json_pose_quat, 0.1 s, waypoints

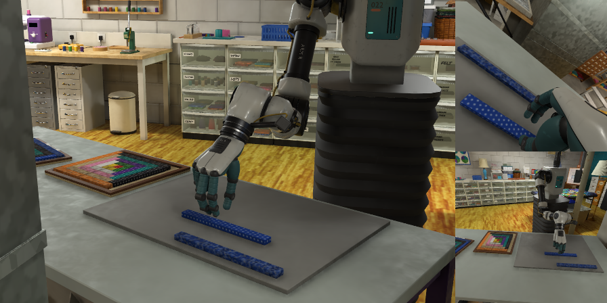R 569 -336 897, 1 -1 -100, 85 -53 2, 27, tips 15 26 125, 24 68 126, 6 68 126, -10 40 66, -22 39 59. Base. Camera 1638 -146 1316, -95 -15 -27, -16 99 0
{"arm": {"position": [0.569, -0.336, 0.897], "rotation": [0.009, 0.873, 0.487, 0.001], "gripper": 0.027, "thumb": [0.015, 0.026, 0.125], "index": [0.024, 0.068, 0.126], "middle": [0.006, 0.068, 0.126], "ring": [-0.010, 0.040, 0.066], "little": [-0.022, 0.039, 0.059]}, "base": [0.000, 0.000, 0.000]}

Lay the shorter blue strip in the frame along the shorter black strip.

{"arm": {"position": [0.564, -0.343, 0.896], "rotation": [0.008, 0.870, 0.493, 0.004], "little": [-0.021, 0.039, 0.059]}, "base": [0.002, 0.005, 0.016]}
